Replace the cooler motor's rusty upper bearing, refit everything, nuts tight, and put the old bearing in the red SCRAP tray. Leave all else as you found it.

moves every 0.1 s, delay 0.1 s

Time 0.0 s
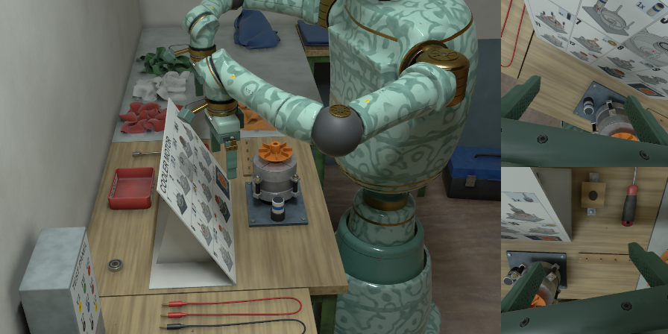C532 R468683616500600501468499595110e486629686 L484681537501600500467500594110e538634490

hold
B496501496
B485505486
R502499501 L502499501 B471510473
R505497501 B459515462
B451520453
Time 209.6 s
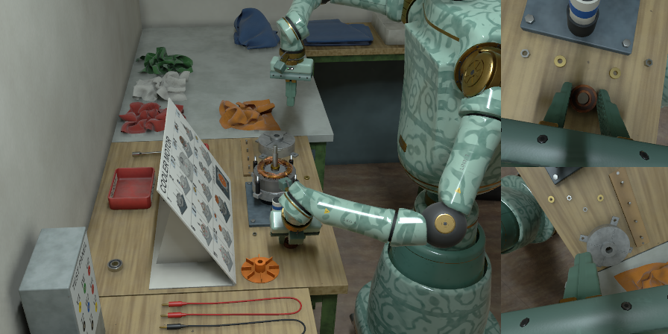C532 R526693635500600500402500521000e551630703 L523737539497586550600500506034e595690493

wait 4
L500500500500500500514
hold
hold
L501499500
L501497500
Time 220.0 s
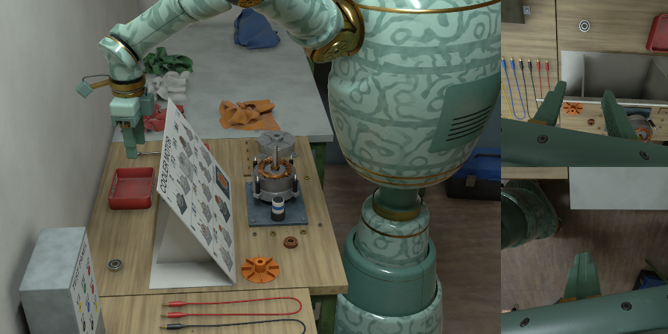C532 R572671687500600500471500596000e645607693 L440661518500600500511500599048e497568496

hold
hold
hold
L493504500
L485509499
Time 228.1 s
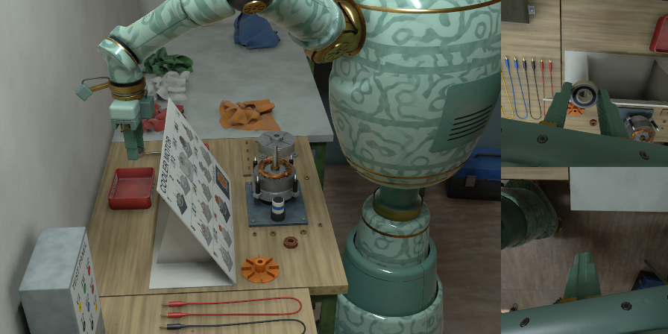C532 R571671687500600500470500595000e643607694 L441661515500600500509500600033e500569493

B494489539
B492486547
B491484554
B491482560
B490480566
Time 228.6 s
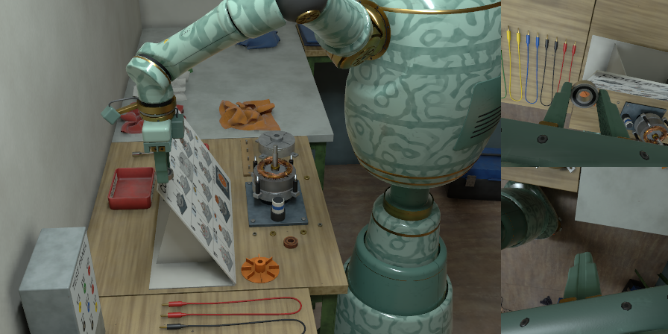C532 R561671683500600500455500589000e631607701 L460661492500600500493500600033e522569480

B489479571
B488478575
B488477577
B488476579
B488476579
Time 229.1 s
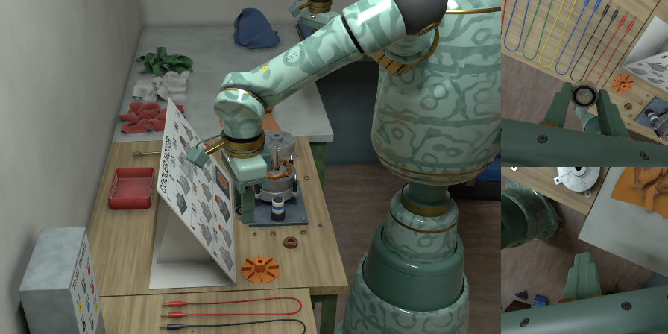C532 R545671671500600500432500573000e608607709 L501661461500600500466500594033e563569466

B488476578
B488476578
B488477575
B489479572
B490480567
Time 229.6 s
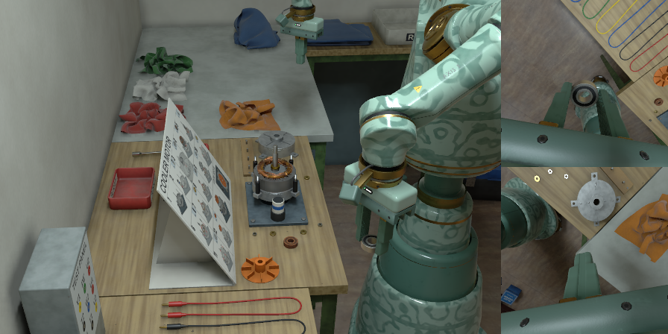C532 R533671655500600500413500550000e581607709 L553660441500600500440500580033e611569465

B490481562
B491483556
B492486549
B494488540
B495491532
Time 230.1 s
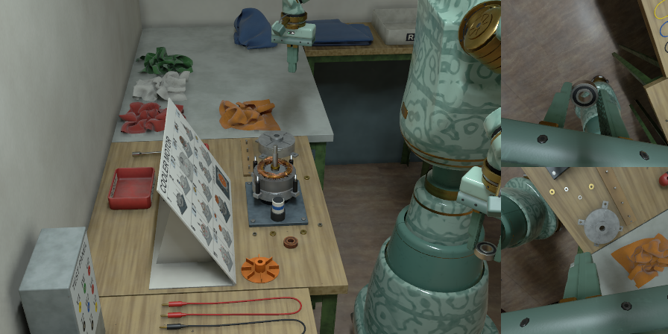C532 R527671641500600500404500528000e561607704 L596660437500600500423500564033e647569474

B496493524
B497495516
hold
hold
hold
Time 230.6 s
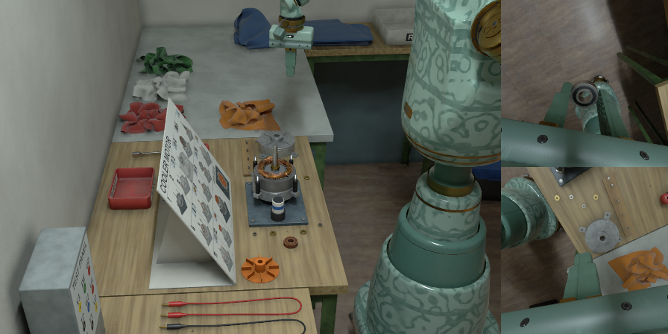C532 R525671636500600500402500521000e554607702 L611660438500600500418500557033e659569479

hold
hold
hold
R500504500e499504500 L500504500e497501501
R500512500e498512500 L500511500e493506502
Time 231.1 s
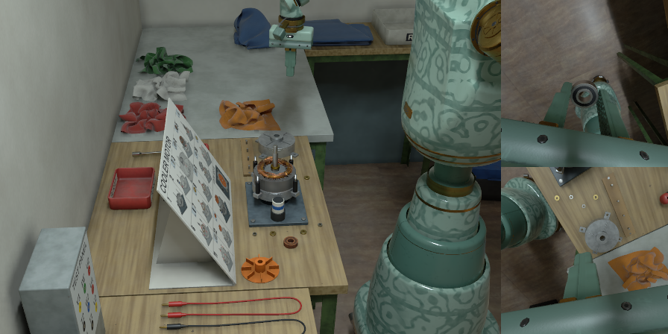C532 R525671636500600500402500521000e554607702 L610660438500600500418500557033e658569478

R500520500e497520501 L500518500e492512502
R499524501e496524501 L499523501e492517501
R500526500e496525501 L500526500e492519500
R500523500e496523501 L501523500e494519501
R500520500e496521501 L500519500e495518502
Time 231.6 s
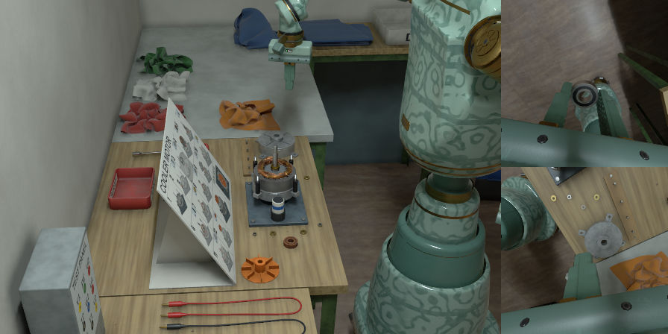C532 R525682636500600500402500521000e553618702 L610672438500600500418500557033e654576479

R501519500e496520501 L501519501e495518502
R501518500e496519502 L501519500e496517502
R501513500e496516502 L501514500e497515504
Re497509502 L501507500e498510505
Le500503502
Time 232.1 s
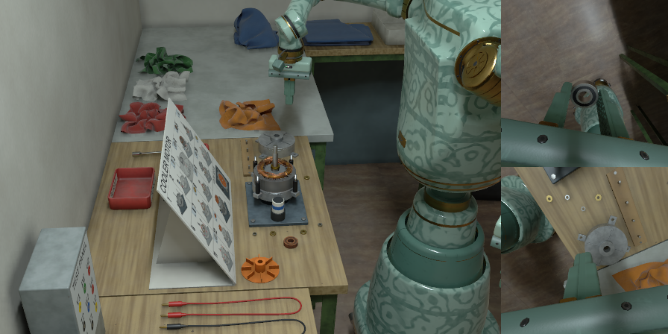C532 R525693635500600500402500521000e551629703 L610682438500600500418500557033e652586480

R500499501
hold
L500500500
hold
Le508508499
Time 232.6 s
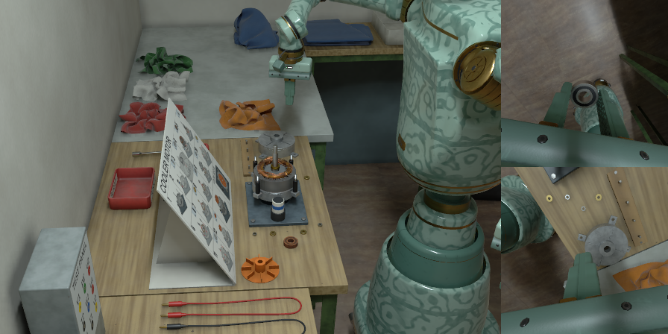C532 R525693636500600500402500521000e551629704 L611682438500600500418500557033e652586481

Le517517497
L500500500e521522496
Le520525496
L499500501e519526497
Le517527497
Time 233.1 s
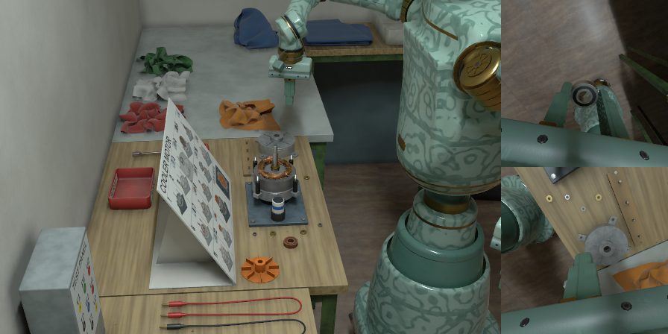C532 R525693636500600500402500521000e550629704 L611682438500600500418500557033e660595480

Le515528496
L500500500e513529496
Le512530497
L499499500e509529497
L499495500e505517499
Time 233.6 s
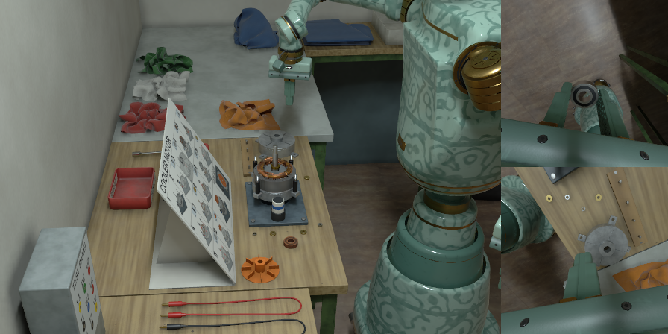C532 R525693636500600500402500521000e550629704 L611682438500600500418500557033e669611478

L500489500e502503501
L501481500e501496502
L501474500e501494502
L499465503500501500500e500488503
L496459506500503500500e498482504
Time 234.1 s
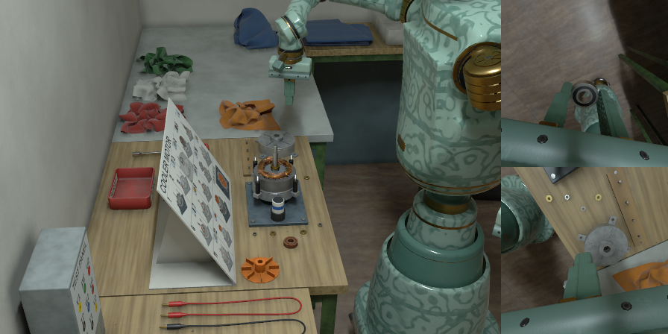C532 R525693636500600500402500521000e550629704 L610674438500600500418500557033e670614478

L488467518500507500500e496483504
L480481532501513500500e495489501
R500500500 L474495540501516500500e495497497
L472505543500517500500e492501493
L472510543500518500500e487500491
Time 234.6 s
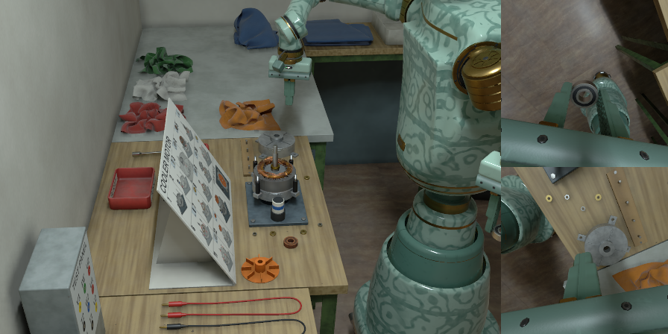C532 R525693636500600500402500521000e550629704 L602660450500600500429500571033e669607479

L472511543501518500500
L472511544501518501500
L472511544501517501500
L472511544501517500500e470512479
L472511543501518500500
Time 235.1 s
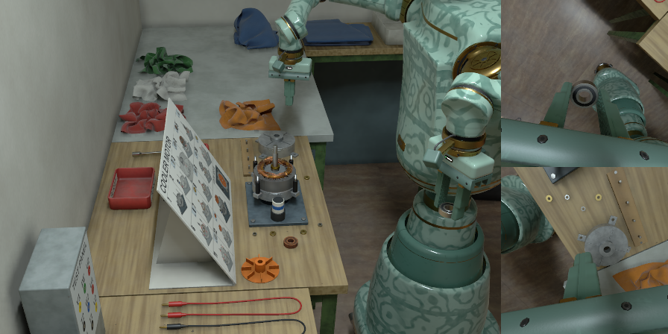C532 R525693636500600500402500521000e550629703 L587666474500600499456501590033e659608473

L472511543501518500500
L473511543501518500500
L473510543501518501500
L472510543501517501500
L472510543500517500500
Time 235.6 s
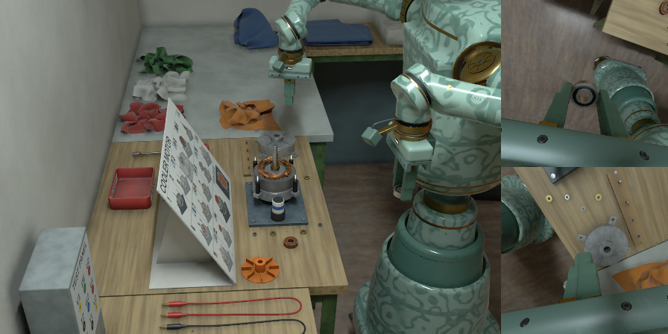C532 R525693636500600500402500521000e550629703 L571672497501600500489501599033e634620461

L473510542500517500500e430556505
L472510542500517500500
L472510543500518500500
L473510543500518501500e445518523
L473510543501517501500e451508525
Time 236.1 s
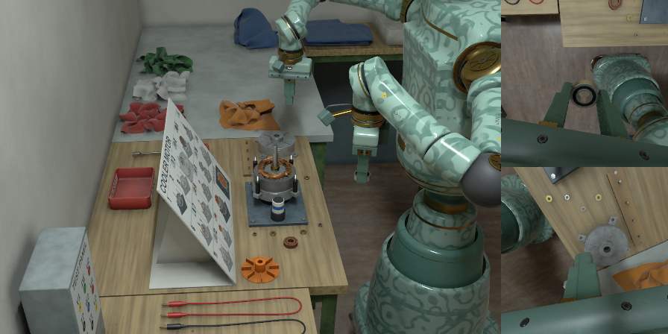C532 R525693636500600500402500521000e550629703 L555679521501600499522500597033e596646466

L473510542501517500500e454507529
L473510542501518501500e458508531
L473510542501518501500
L473510542500517501500
L472510542500517501500
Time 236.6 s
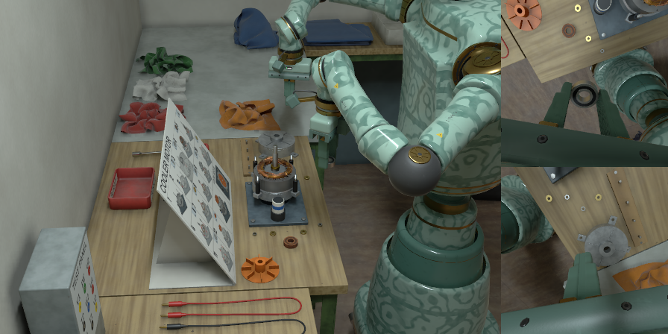C532 R525693636500600500402500521000e550629704 L540684544501600500553500585033e570650483

L472510542501517500500
L473511542501518500500
L473511542501518501500
L474510540501516501500e485509542
L476509536501515501500e488504537
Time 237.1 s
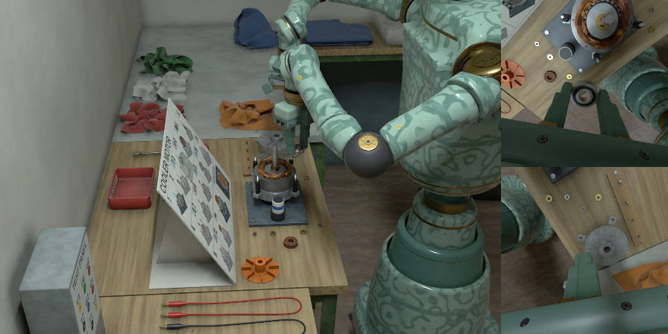C532 R525693636500600500402500521000e550629704 L525690568501600499578500562033e555657507

L480508529501513501500
L484507523501510501500
L488504516501506501500
L493502509501504501500
L497502503
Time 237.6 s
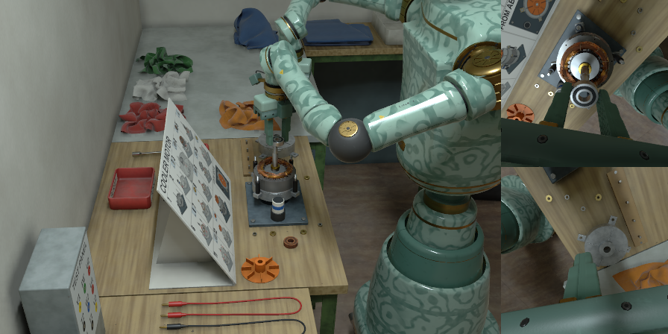C532 R525693636500600500402500521000e550629703 L515694583500600499590500544033e551659525

hold
hold
L501499500
hold
L501501500
L502503499
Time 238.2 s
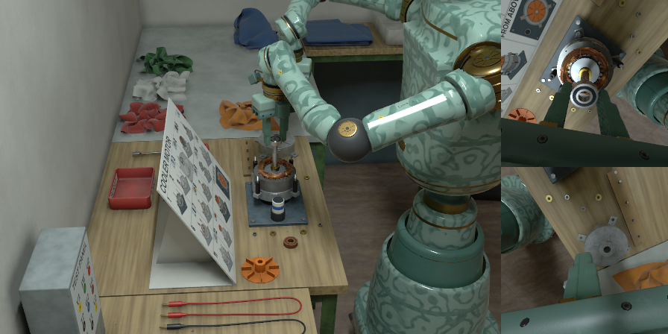C532 R525693636500600500402500521000e550629704 L514695584500600500591500542033e551659526

L502505499
L501507499
L501508500
L501508500
L500508500
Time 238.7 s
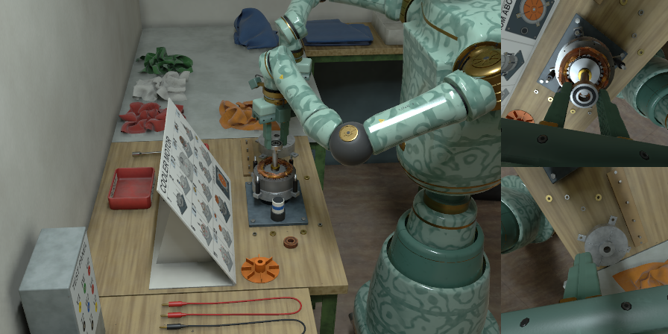C532 R525693636500600500402500521000e550629704 L514698584500600500590500543033e552662526

L500507500
L501507500
L501506500
L500506500e503508503
L500507500
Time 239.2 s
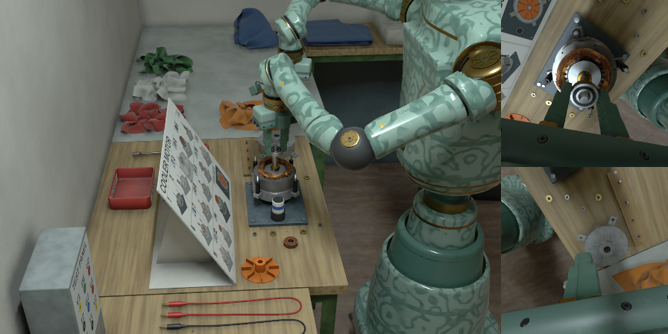C532 R525693636500600500402500521000e550629704 L514702584500600500591500542033e553665526

L500510500
L500514500
L500514500
L501515499
L501518499
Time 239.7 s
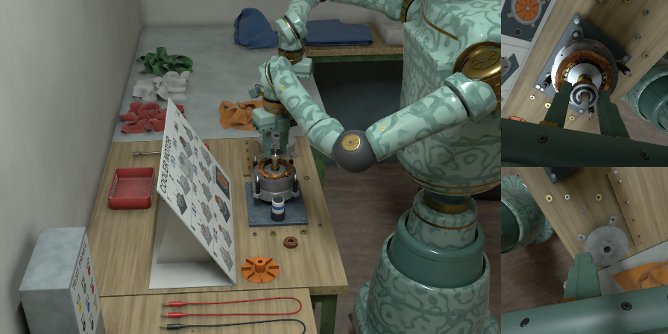C532 R525693636500600500402500521000e550629704 L514705584500600500591500542033e554668527

L501520499
L501520499
L501520499
L501519499
L501517499
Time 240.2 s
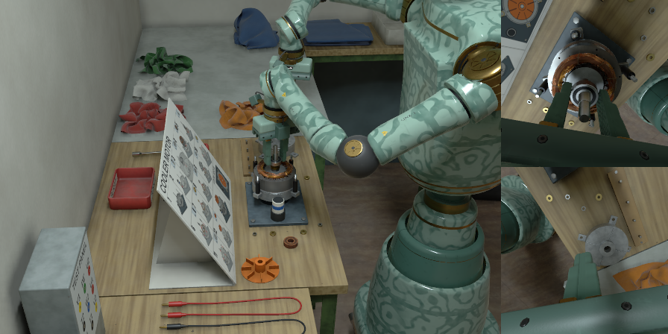C532 R525693636500600500402500521000e550629704 L514710584500600500591500542033e556671528

L501514499
hold
hold
L501507499
L501503499
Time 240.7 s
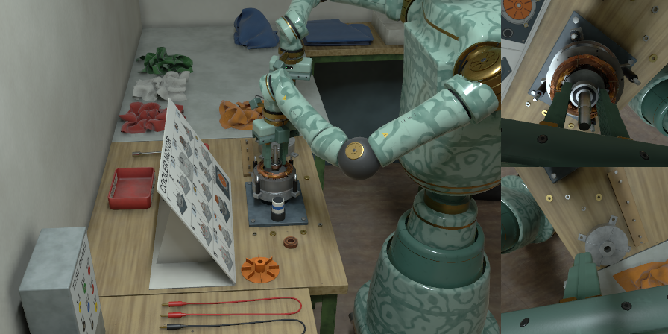C532 R525693636500600500402500521000e550629704 L514712584500600500591500542033e557672528

L501500499e501502501
L501497499
hold
hold
L501499500
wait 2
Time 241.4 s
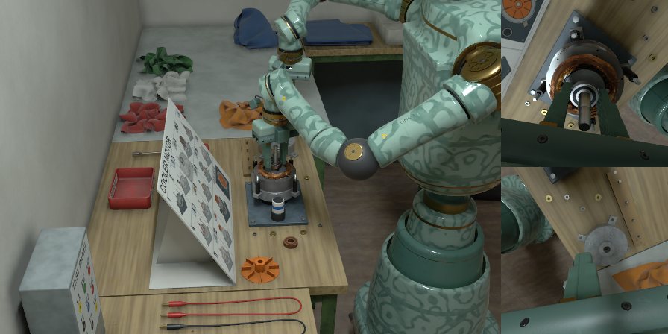C532 R525693636500600500402500521000e550629704 L514712584500600500591500542033e557673528

hold
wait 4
R501499500500500500540 L501499500500500500510
R501499500500500500540 L501499500500500500509
R501500500500500500540
R500500500500500500514
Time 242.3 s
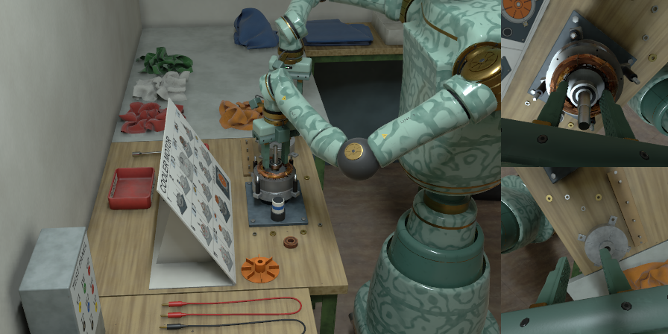C532 R525693636500600500402500521052e550629704 L514712584500600500591500542042e557673528

R500500500
R500501501 L500495500
R499503504 L501486499
R497505507500501500500 L501477499
R496506509 L501470500
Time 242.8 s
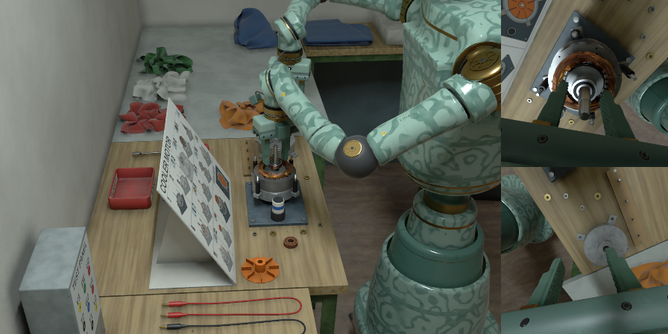C532 R524694637500600500402500521054e551630704 L514708584500600500590500543042e556671528

R495508511500502500500 L502465498
R494511514 L503461493
R494512515500502500500 L507469481500501499500
R493511515 L513486466500503499500e506492467
R493511514501502500500 L517499457500503499500e514504460
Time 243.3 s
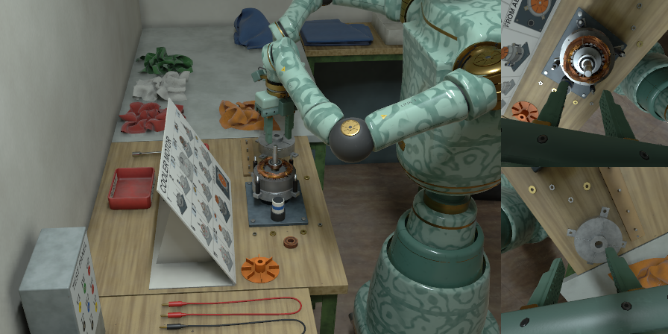C532 R521700644500600499403501524054e554633708 L516690578500600500591500541042e551656520

R493511514501502500500 L518503455500503499500e518505459
R494513513500502500500 L517503456499503499500e521504460
R495515512500502501500 L517504456499503499500e523499459
R497516508 L517504457500503500500e525496460
R498516504 L516504459500503500500e527498464
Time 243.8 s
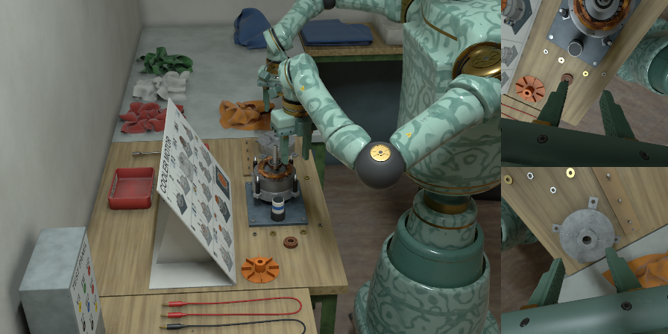C532 R518707651500600500404500527054e556637711 L525692554500600500593500536042e561658498

R500515502 L514503464500503499500e525500472
R501513501 L511502471e521501479
R500509500 L508501479499501500500
R500505500 L506501486499501500500
R501503500 L503501493
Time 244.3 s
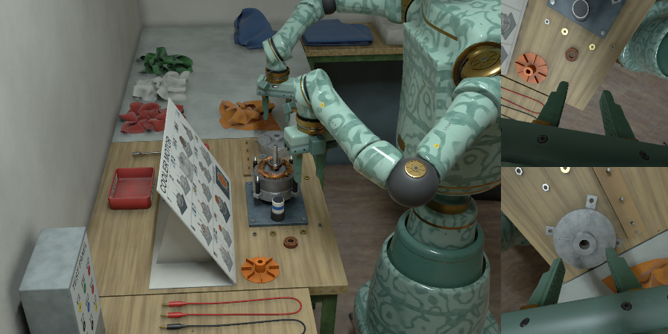C532 R517714652500600500404500528054e557641711 L532693538500600500595500532042e573658483

hold
R500500500 L501500500
hold
hold
hold
L500499500
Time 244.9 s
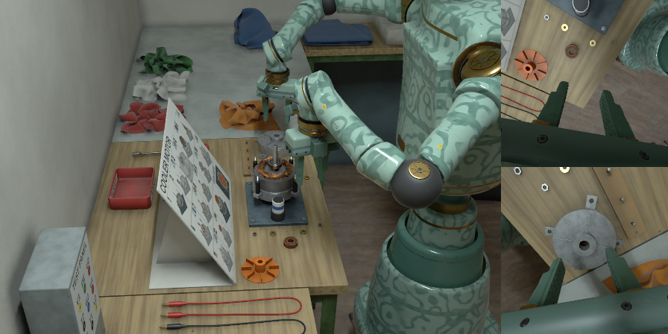C532 R517715652500600500404500527054e557642710 L532693537500600500595500532042e575658482

R501499501
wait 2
R500500500
R500504500
R501510500
R501515500
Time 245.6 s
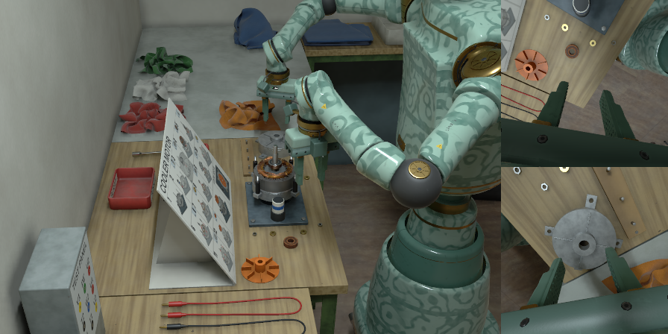C532 R517716652500600500404500527054e557642710 L532693537500600500595500532042e575657482

R500517500
R501519501
R501520501500501500500
R501517500
R500513500
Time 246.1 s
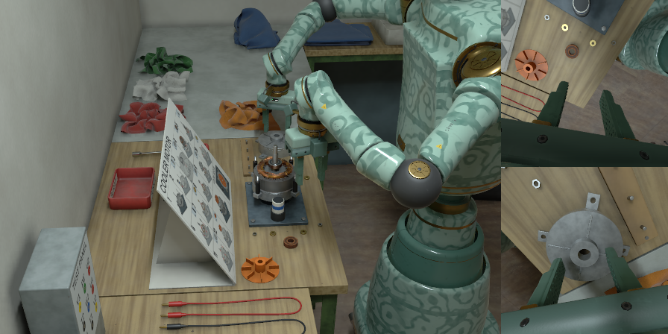C532 R517726653500600500404500528054e557647709 L532693537500600500595500532042e575657482

R500508500
R501505500
hold
R500500500
hold
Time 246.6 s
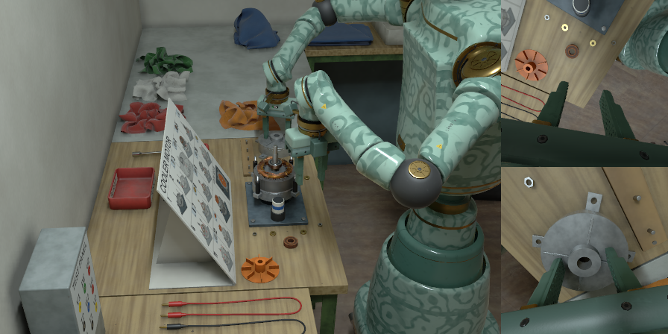C532 R517730652500600500404500528054e557650708 L532693537500600500595500532042e575657482

hold
R500499500500500500460
R500499500500500500460
R501499500500500500460
R501500500500500500490
R500500500500500500490
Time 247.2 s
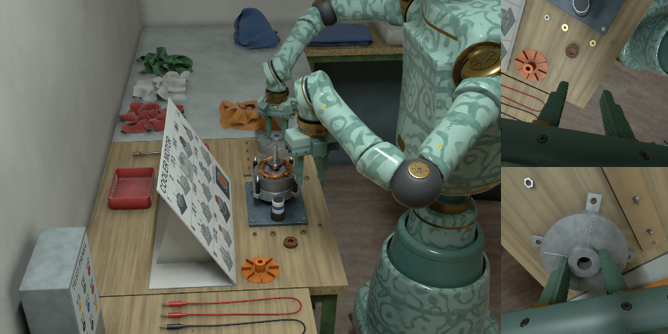C532 R517730652500600500404500528037e556650708 L532693537500600500595500532042e575657482

R500500500500500500490
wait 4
R501494500
R501488500
R500479500
R500471500
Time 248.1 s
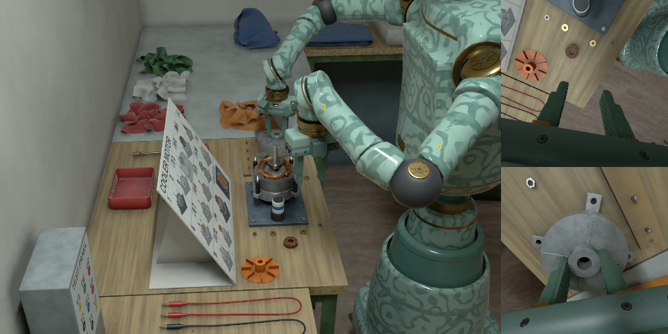C532 R517728653500600500404500528037e557648709 L532693537500600500595500532042e575657482

R500462500
R501456499
R500452498
R500450495
R500452487
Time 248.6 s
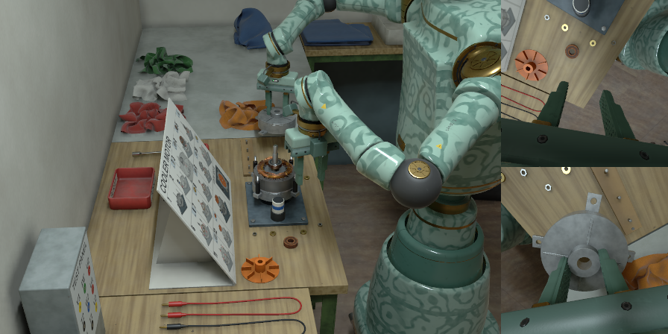C532 R517707652500600500404500528037e557638712 L532693537500600500595500532042e575657482

R499457477
R498466466
R498477457
R498487452500501500500
R498494451
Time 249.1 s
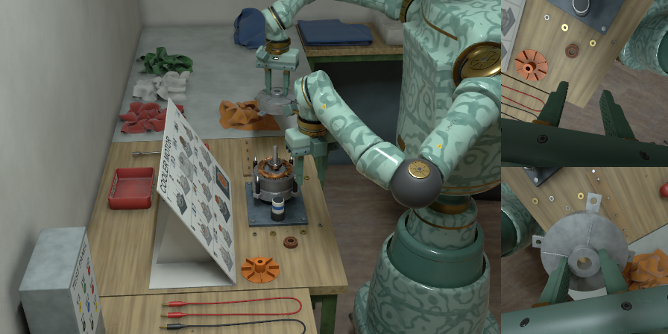C532 R516687637500600500404500529037e549627702 L532693537500600499595500532042e575657482

R498498451499501500500
R498499450
R498499449499501500500
R498499450
R498499454500501501500
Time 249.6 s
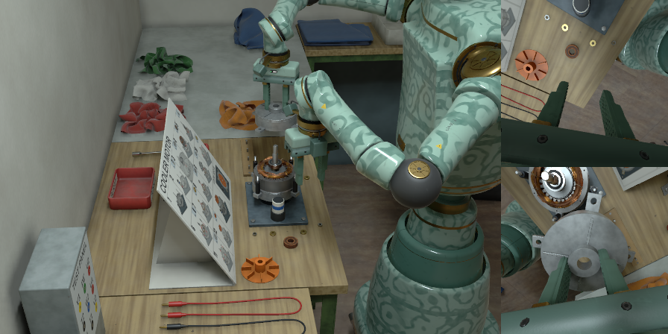C532 R515685610501600500405501530037e539624678 L532693537500600499595500532042e575657482

R499499458500501501500
R499499466
R499500474
R499499483
R500499490499501500500
